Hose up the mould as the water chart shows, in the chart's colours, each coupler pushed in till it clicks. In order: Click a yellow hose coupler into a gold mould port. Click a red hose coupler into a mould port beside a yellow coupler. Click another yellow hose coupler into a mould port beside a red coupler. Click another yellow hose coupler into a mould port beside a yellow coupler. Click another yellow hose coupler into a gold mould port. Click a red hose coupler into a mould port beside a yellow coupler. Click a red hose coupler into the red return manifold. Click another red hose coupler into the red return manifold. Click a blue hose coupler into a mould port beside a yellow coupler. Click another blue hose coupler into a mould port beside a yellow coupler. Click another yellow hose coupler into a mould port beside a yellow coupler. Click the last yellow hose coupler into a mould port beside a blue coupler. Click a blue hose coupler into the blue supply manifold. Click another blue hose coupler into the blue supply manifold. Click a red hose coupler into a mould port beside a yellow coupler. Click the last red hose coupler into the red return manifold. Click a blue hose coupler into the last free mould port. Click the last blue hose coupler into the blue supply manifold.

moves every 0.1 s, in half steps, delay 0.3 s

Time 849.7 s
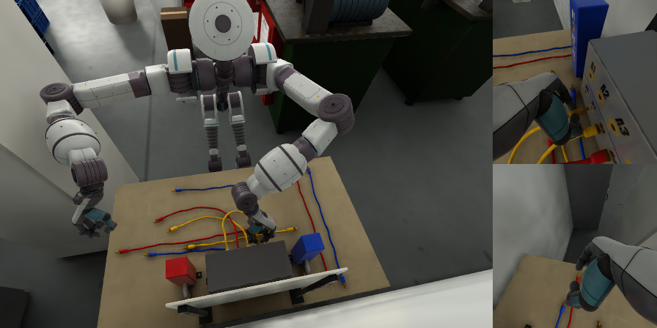C556 R378715317545579457411542484016t524533633i525584635m509554593e316669441 L517749321475585453409463483002t526459634i527429636m509444578e585648406

L501502492
L501502496
L502504498
L500504498
L501502496
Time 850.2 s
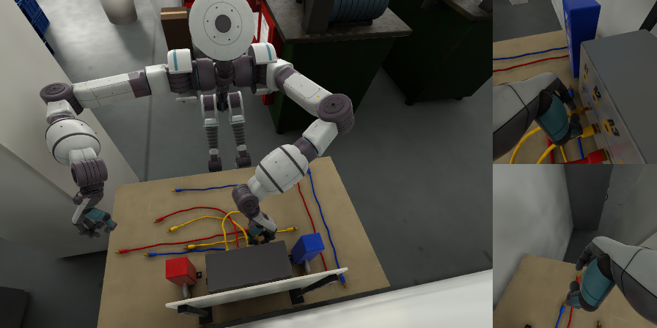C556 R378715317545579457411542484016t524533633i525584635m509554593e316669441 L517749320474585455409463483002t526459634i527429636m509444578e584648406

L501498494
L501496494t501489496i502511494
L501496494t502487494i503513492
L501498494t502485493i503515491
Lt502483492i503517490
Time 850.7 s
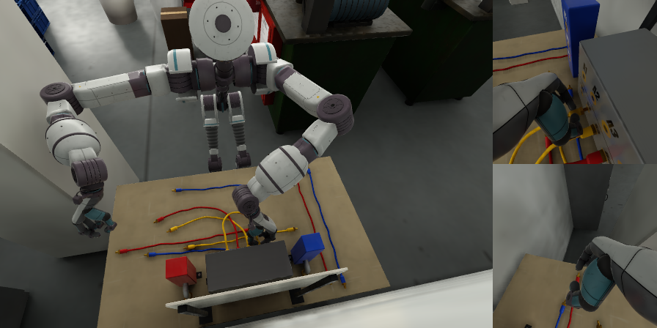C556 R378715317545579457411542484016t524533633i525584635m509554593e316669441 L518749319474585455408463483002t526459634i527429636m509444578e584649406

Lt503481491i504518488
Lt503479489i504520486
Li503521486
hold
hold
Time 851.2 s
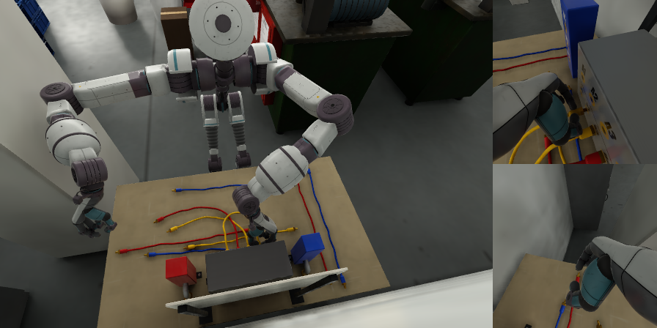C556 R378715318545579457411542484016t524533633i525584635m509554593e316669441 L518749319474585455409463483002t525458634i529429636m509444578e584649406

L501500496
L501500492
L502500490
L503500486
L503500484
L504498480
L504496478
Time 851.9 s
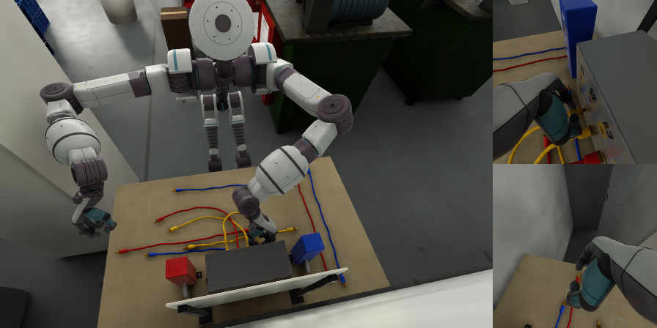C556 R378714318545579457411542484016t524533633i525584635m509554593e316669441 L518749318474585454408463483002t525458634i527429636m509444578e584649405

L506494479
L506496479t504480489i504520487
L506500481
L503506486
L505508487
